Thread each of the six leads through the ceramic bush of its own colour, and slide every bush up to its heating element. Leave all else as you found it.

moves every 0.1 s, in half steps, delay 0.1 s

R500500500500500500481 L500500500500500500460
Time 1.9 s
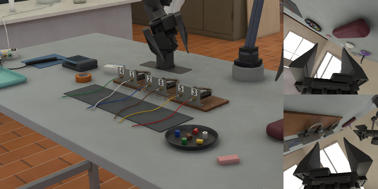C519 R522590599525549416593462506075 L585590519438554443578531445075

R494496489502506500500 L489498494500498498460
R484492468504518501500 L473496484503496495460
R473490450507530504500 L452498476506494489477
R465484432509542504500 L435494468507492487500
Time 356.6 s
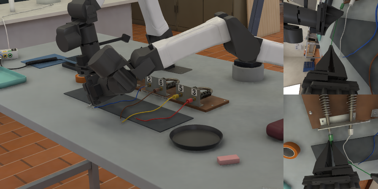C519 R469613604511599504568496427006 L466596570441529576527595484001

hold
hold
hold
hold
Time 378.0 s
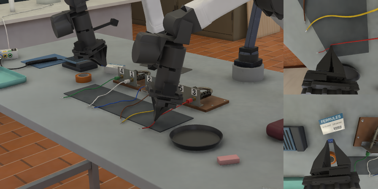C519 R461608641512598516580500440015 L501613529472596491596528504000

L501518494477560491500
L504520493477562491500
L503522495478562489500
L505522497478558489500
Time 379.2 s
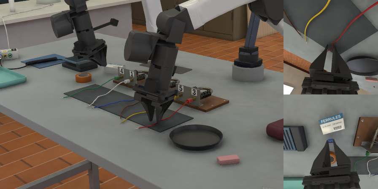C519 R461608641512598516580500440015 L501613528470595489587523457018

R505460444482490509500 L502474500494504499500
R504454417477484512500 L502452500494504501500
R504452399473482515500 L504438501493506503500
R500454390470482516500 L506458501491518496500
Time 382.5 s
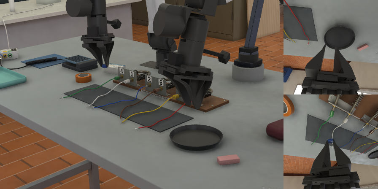C519 R469597590497598483597499476015 L527597508473595482557501418030

R573520362491484506500
R573518362491484506500
R575516362491484506500
R580518375495484505500
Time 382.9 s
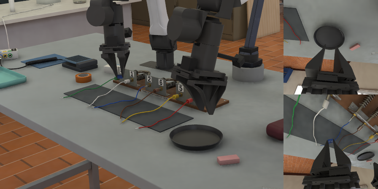C519 R482600572498598480599499489015 L531598504473595483555500417030

R583522384500484502500
R582524386502484502500
R580526388504482503500
R577534401504484503500
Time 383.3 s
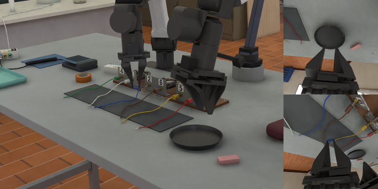C519 R495602552500597476600500500015 L531598504473595483555501416030

R571544421505484503500
R552562455
R528574483
R508574502
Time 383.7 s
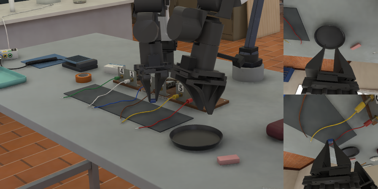C519 R506607538502597474600500510015 L531598504473595483555501416030

R498564502
R494556501
R494550499
R495546497
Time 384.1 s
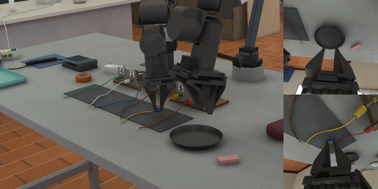C519 R507612539502597477599500510015 L531598504473595483555501416030

R496544499
R496542499
hold
hold
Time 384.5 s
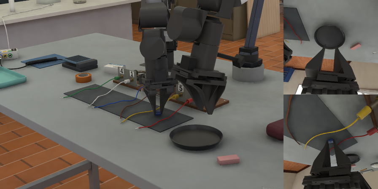C519 R507614539502597476600500510015 L531598504473595483555501416030

hold
hold
hold
R496536501504502503512
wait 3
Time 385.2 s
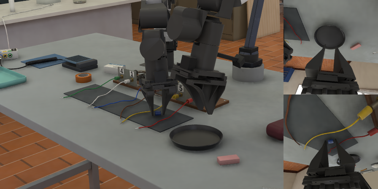C519 R507614539502597476599500510027 L531598504473595483555501416030

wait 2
R492486498500512502529
R488444498498522502500 L494478499
R473420501497536504500
R455408509497550504500 L490480500496504509495
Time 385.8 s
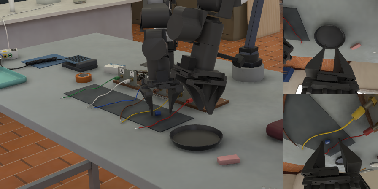C519 R508612539503597476600499507056 L531598504473595483555501416030

R449430530504560503500 L477490514498510508500
R446460554510564500500 L462502527499514506500
R443474558506566499500 L450506543499520506500
R443480552500568500500 L439510557499526506500
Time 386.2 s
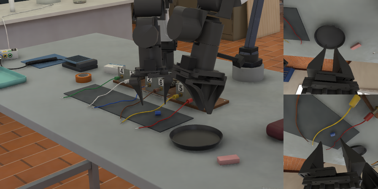C519 R502606540497597477599499484056 L530598505472595483553501415025

R441482549498568500500 L435510560499528506500
R440482537494568501500 L436512556499528506500
R437482528491568502500 L442514554501528504500
R437482528491568502500 L450514555502528500500
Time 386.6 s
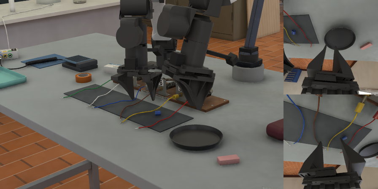C519 R494607550493598483590499455056 L524599515470594486543501410025

R437482530491568502500 L455514560502528498500
R438482532491568502500 L461512563503528496500
R440482535493566503500 L464512568503530495500
R441482539493566503500 L466514569503530495500
